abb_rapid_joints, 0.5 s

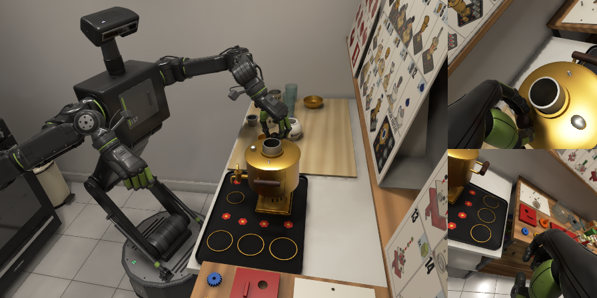R joints 98 81 -76 133 -102 83 -129, 392 -300 257, 0 0 -100, 100 0 0, 8, tips 17 31 106, 18 64 108, 7 43 74, -10 41 66, -22 39 60. L joints 96 26 -82 83 64 -82 57, 604 95 249, -3 1 -100, -100 -1 3, 25, tips 17 -27 125, 24 -65 125, 6 -70 126, -9 -40 62, -21 -39 56. Torso joints 376. Base. Camera 1024 -708 827, -51 65 -56, 83 55 -12
T_ROB_R: MoveAbsJ [98.4,81.5,-75.6,132.8,-102.4,82.7,-128.6], vmax, fine, tool0;
T_ROB_R: g_MoveTo 7.5;
T_ROB_R: Set_thumb [17.5,30.8,106.2];
T_ROB_R: Set_index [17.6,63.6,107.8];
T_ROB_R: Set_middle [6.6,43.0,73.9];
T_ROB_R: Set_ring [-10.2,40.5,66.1];
T_ROB_R: Set_little [-21.7,38.8,59.5];
T_ROB_L: MoveAbsJ [96.5,26.0,-82.4,82.7,64.5,-81.7,57.0], vmax, fine, tool0;
T_ROB_L: g_MoveTo 25.4;
T_ROB_L: Set_thumb [16.9,-27.4,124.5];
T_ROB_L: Set_index [23.8,-65.0,125.1];
T_ROB_L: Set_middle [6.1,-70.4,125.8];
T_ROB_L: Set_ring [-9.4,-39.9,62.1];
T_ROB_L: Set_little [-20.9,-39.3,56.0];
Set_torso [376.0];
Set_base [0.0,0.0,0.0];

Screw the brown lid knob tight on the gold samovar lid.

T_ROB_R: MoveAbsJ [98.4,81.4,-75.6,133.0,-102.5,82.8,-128.3], vmax, fine, tool0;
T_ROB_R: g_MoveTo 7.7;
T_ROB_R: Set_thumb [16.8,30.7,106.9];
T_ROB_R: Set_index [17.6,63.5,107.7];
T_ROB_R: Set_middle [6.6,43.0,74.1];
T_ROB_R: Set_ring [-10.2,40.6,66.3];
T_ROB_R: Set_little [-21.5,38.8,59.5];
T_ROB_L: MoveAbsJ [99.0,10.1,-87.0,65.8,59.9,-106.4,98.2], vmax, fine, tool0;
T_ROB_L: g_MoveTo 4.9;
T_ROB_L: Set_thumb [14.9,-32.4,124.5];
T_ROB_L: Set_index [23.9,-61.0,125.6];
T_ROB_L: Set_middle [6.1,-65.7,125.2];
T_ROB_L: Set_ring [-10.4,-39.9,66.1];
T_ROB_L: Set_little [-20.9,-39.3,60.0];
